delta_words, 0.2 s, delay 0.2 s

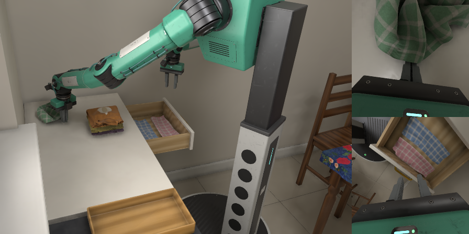R 21 696 1575, 0 100 0, -96 0 30, 33. L -484 839 1421, -8 99 7, 61 0 80, 2. Base. Camera 1633, 3 49 87, 100 -7 0

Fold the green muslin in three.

R right 0 L up 41 away 3 tipnear 1 close 2
